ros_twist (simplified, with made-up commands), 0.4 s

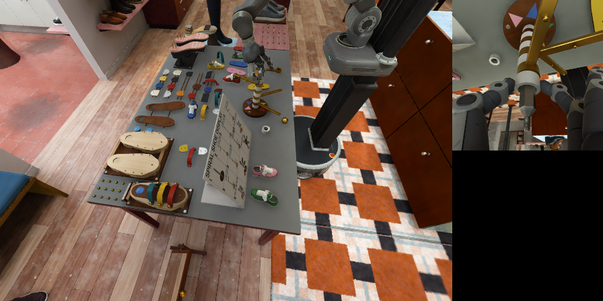R 521 181 229, -39 18 -90, -42 -91 0, 36, tips 0 -31 175, 30 105 172, 0 28 178, -30 95 176. Base. Camera 616 1067 858, 6 -54 -84, -100 -8 -1

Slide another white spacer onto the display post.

twist: {linear: {x: 0.000, y: 0.002, z: -0.008}, angular: {x: 0.00, y: 0.00, z: 0.00}}
gripper: {position: 0.022}
thumb: {thumb_x: 0.000, thumb_y: -0.008, thumb_z: 0.002}
index: {index_x: 0.000, index_y: -0.003, index_z: 0.002}
middle: {middle_x: 0.000, middle_y: 0.010, middle_z: 0.004}
ring: {ring_x: 0.000, ring_y: 0.000, ring_z: 0.000}
cmd_vel: {linear: {x: 0.000, y: 0.000}, angular: {z: 0.000}}
